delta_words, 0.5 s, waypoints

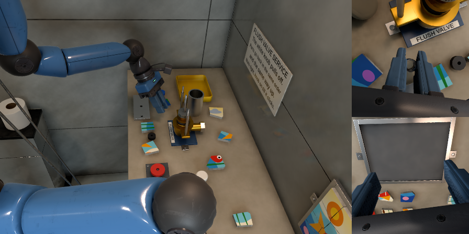R 29 524 164, 0 100 0, -29 0 96, 94. L -9 660 735, 45 87 -21, -41 -1 -91, 16. Base. Camera 722, 4 69 72, 100 -6 0

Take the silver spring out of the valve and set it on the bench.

R right 0 L right 5 down 42 away 12 cw 3 open 14 B500500500
